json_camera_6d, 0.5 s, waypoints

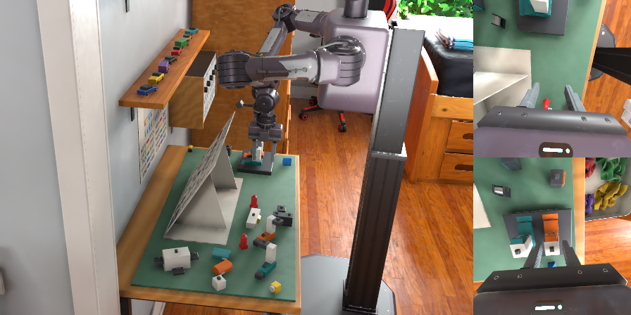R 89 -61 2070, -4 89 45, 15 -44 89, 40. L 93 -2 1840, -4 90 44, 99 10 -11, 51. Base. Camera 954, 4 -89 -45
{"right": {"position": [0.089, -0.061, 2.070], "rotation": [-0.988, -0.107, 0.116, 0.151, -0.437, 0.887], "gripper": 0.040}, "left": {"position": [0.093, -0.002, 1.840], "rotation": [0.148, -0.433, 0.889, 0.988, 0.103, -0.115], "gripper": 0.051}, "base": [0.000, 0.000, 0.000]}

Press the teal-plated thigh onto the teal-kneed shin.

{"right": {"position": [0.034, -0.086, 2.046], "rotation": [-0.989, -0.103, 0.107, 0.142, -0.436, 0.889], "gripper": 0.040}, "left": {"position": [0.093, -0.002, 1.840], "rotation": [0.148, -0.433, 0.889, 0.988, 0.104, -0.115], "gripper": 0.051}, "base": [0.000, 0.000, 0.000]}
